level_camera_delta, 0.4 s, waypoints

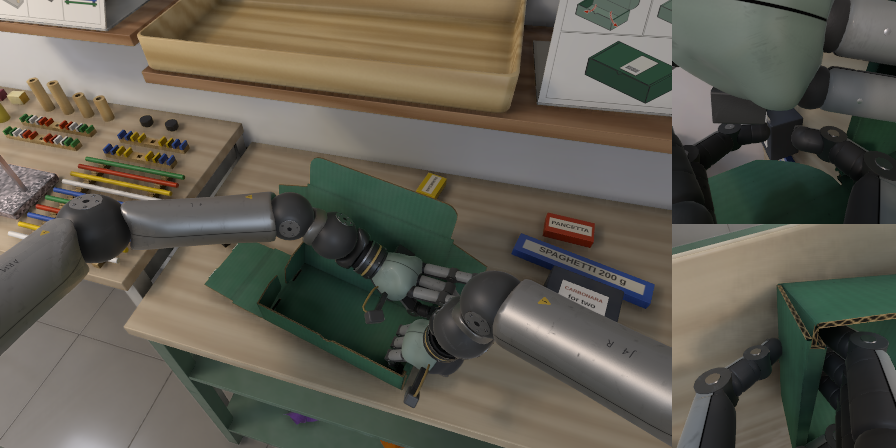R 94 736 333, -16 95 25, -88 -26 40, 7, tips 0 -10 145, 23 16 146, 0 15 146, -23 14 146. L 153 651 372, 81 44 -39, -37 89 26, 16, tips 0 15 127, 23 -101 131, 0 -19 131, -23 -99 132. Base. Camera 763, -4 75 66, 100 6 0

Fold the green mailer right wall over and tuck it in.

R500500501500500500503t500498500i500502500m500502500r500503500 L499513499498500499519t500519505i500497497m500500500r500497497 B500500500
